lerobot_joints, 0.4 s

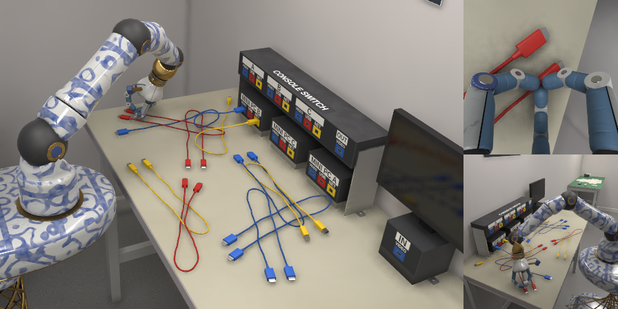R joints -21 51 23 78 14 58 -48, 427 407 5, -35 35 -87, 28 92 26, 6, tips 0 -10 133, 10 5 132, -9 6 133. Torso joints 500. Base. Camera -122 -1173 909, 43 73 -53, 88 -47 7
{"j1.pos": -21.0, "j2.pos": 51.5, "j3.pos": 22.8, "j4.pos": 78.4, "j5.pos": 14.0, "j6.pos": 58.1, "j7.pos": -48.1, "grip.pos": 4, "thumb_x.pos": 0.0, "thumb_y.pos": -10.4, "thumb_z.pos": 132.5, "index_x.pos": 10.4, "index_y.pos": 4.9, "index_z.pos": 131.8, "middle_x.pos": -9.2, "middle_y.pos": 5.8, "middle_z.pos": 132.5, "t1.pos": 499.8, "forward.pos": 0.0, "left.pos": 0.0, "turn_left.pos": 0.0}

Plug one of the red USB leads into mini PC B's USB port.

{"j1.pos": -21.0, "j2.pos": 51.3, "j3.pos": 22.7, "j4.pos": 78.6, "j5.pos": 13.9, "j6.pos": 58.0, "j7.pos": -48.0, "grip.pos": 0, "thumb_x.pos": 0.0, "thumb_y.pos": -0.4, "thumb_z.pos": 125.6, "index_x.pos": -2.5, "index_y.pos": -1.4, "index_z.pos": 124.4, "middle_x.pos": 3.8, "middle_y.pos": -2.2, "middle_z.pos": 122.5, "t1.pos": 499.6, "forward.pos": 0.2, "left.pos": 0.0, "turn_left.pos": 0.0}
